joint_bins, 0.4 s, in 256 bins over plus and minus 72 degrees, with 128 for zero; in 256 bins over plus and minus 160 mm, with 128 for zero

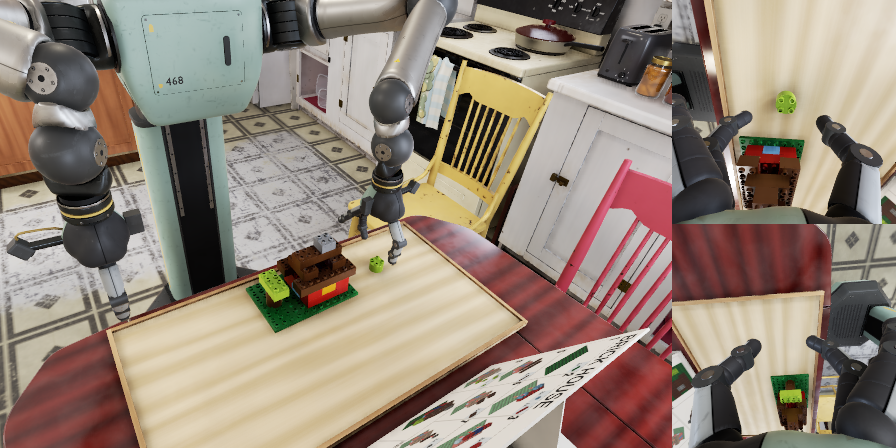R joints 125 44 -128 107 -72 19 -32, 517 -279 930, 0 -1 -100, -100 0 0, 52, tips 0 -36 144, 23 102 129, 0 34 146, -23 102 129. L joints 111 35 -125 104 -64 10 -22, 526 217 835, 0 2 -100, 100 3 0, 75, tips 0 48 145, 23 -102 129, 0 -45 146, -23 -102 130. Torso joints 659. Base. Camera 1050 -279 1411, -65 47 -60, 55 83 7

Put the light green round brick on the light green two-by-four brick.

128 128 128 128 128 128 128 106 128 128 128 128 128 128 128 128 128 128 128 128 125 129 128 127 129 126 126 152 128 128 128 128 128 128 128 128 128 128 128 128 128 128 128 128
